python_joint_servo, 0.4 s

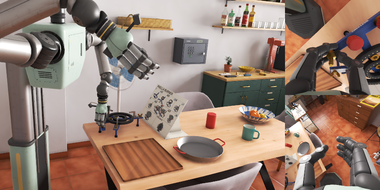R joints 53 102 -15 130 -69 4 -131, 495 -410 642, 79 9 -60, -4 -98 -19, 22, tips 0 -20 144, 23 19 147, 0 19 147, -23 19 147. L joints -3 89 -63 128 -29 -35 5, 165 388 89, 0 -1 -100, 22 97 -1, 12, tips 0 13 143, 23 4 139, 0 -16 147, -23 -13 146. Torso joints 882. Base. Camera 538 -1171 789, -7 95 -29, 99 10 6
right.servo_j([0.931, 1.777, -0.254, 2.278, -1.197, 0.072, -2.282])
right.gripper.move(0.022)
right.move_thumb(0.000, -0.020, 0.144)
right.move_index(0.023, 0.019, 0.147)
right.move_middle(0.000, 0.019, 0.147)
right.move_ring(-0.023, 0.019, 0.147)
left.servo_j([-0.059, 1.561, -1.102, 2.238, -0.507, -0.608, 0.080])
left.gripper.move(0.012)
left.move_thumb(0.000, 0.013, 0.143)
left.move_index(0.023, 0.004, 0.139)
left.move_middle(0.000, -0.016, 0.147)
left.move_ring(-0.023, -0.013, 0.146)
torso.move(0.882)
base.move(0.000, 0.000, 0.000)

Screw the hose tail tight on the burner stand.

right.servo_j([0.934, 1.779, -0.259, 2.277, -1.194, 0.072, -2.283])
left.servo_j([-0.063, 1.569, -1.102, 2.241, -0.492, -0.607, -0.194])
left.gripper.move(0.000)
left.move_thumb(0.000, -0.011, 0.129)
left.move_index(0.023, 0.000, 0.141)
left.move_middle(0.000, 0.005, 0.138)
left.move_ring(-0.023, 0.004, 0.139)
